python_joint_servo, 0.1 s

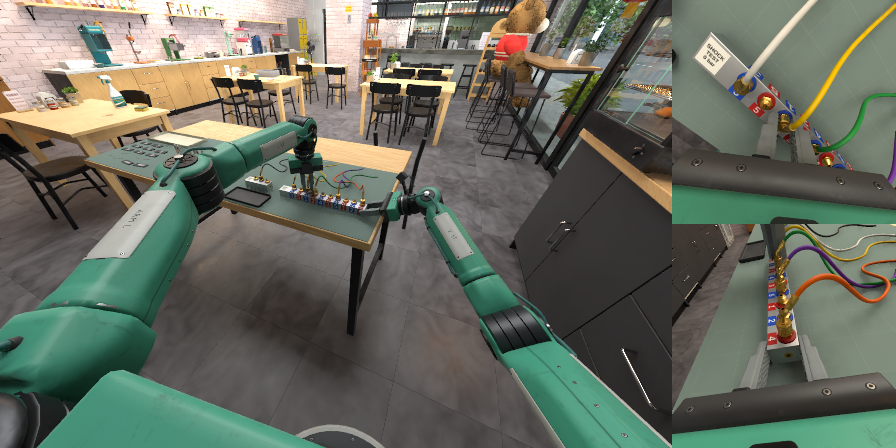R joints 57 4 -36 57 -91 65 -61, 767 90 20, 12 92 -38, 99 -13 0, 35. L joints 93 25 -92 43 -88 91 47, 802 309 50, 0 -1 -100, 49 -87 1, 15. Torso joints 476. Camera 139 23 474, 74 20 -64, 26 -97 0
right.servo_j([0.992, 0.063, -0.633, 0.989, -1.588, 1.126, -1.058])
right.gripper.move(0.035)
left.servo_j([1.621, 0.444, -1.599, 0.752, -1.528, 1.596, 0.822])
left.gripper.move(0.015)
torso.move(0.476)

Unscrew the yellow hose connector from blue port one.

right.servo_j([0.994, 0.062, -0.633, 0.986, -1.586, 1.130, -1.061])
right.gripper.move(0.024)
left.servo_j([1.622, 0.442, -1.603, 0.754, -1.531, 1.599, 1.008])
left.gripper.move(0.030)
